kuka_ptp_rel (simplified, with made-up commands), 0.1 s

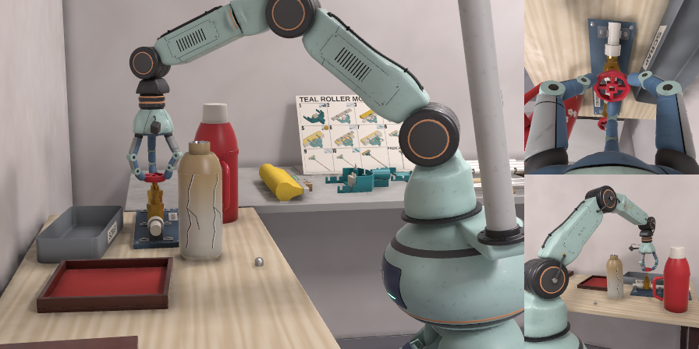R joints 19 34 71 4 66 0, 547 -192 935, 0 0 -100, 94 -34 0, 51, tips 0 -32 146, 29 17 146, -29 17 146. Torso joints 201. Base. Camera 373 1413 1227, -5 -98 -18, -100 5 0

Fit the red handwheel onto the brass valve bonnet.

PTP_REL {A1 0.01, A2 0.06, A3 0.33, A4 0.01, A5 -0.39, A6 -0.04}
GRIP(36.0)
